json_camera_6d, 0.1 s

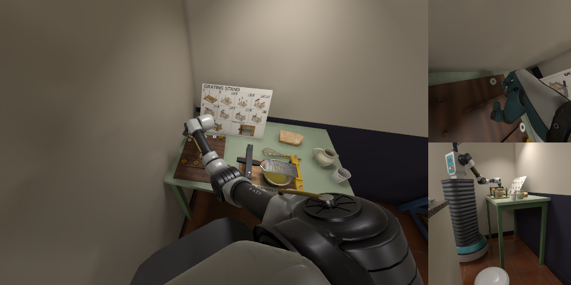R -112 -18 866, 1 67 74, -59 -59 54, 18, tips 17 23 106, 17 70 108, 7 43 74, -10 40 66, -21 39 60. Base. Head -26 49. Camera 1548, 0 -66 -75
{"arm": {"position": [-0.112, -0.018, 0.866], "rotation": [-0.805, 0.446, -0.391, -0.593, -0.594, 0.544], "gripper": 0.018, "thumb": [0.017, 0.023, 0.106], "index": [0.017, 0.070, 0.108], "middle": [0.007, 0.043, 0.074], "ring": [-0.010, 0.040, 0.066], "little": [-0.021, 0.039, 0.060]}, "base": [0.000, 0.000, 0.000], "head": [-0.449, 0.849]}

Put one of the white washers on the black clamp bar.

{"arm": {"position": [-0.110, -0.018, 0.865], "rotation": [-0.806, 0.445, -0.391, -0.592, -0.595, 0.543], "gripper": 0.018, "thumb": [0.017, 0.023, 0.106], "index": [0.017, 0.070, 0.108], "middle": [0.007, 0.043, 0.074], "ring": [-0.010, 0.040, 0.067], "little": [-0.021, 0.039, 0.060]}, "base": [0.018, 0.002, 0.001], "head": [-0.449, 0.849]}
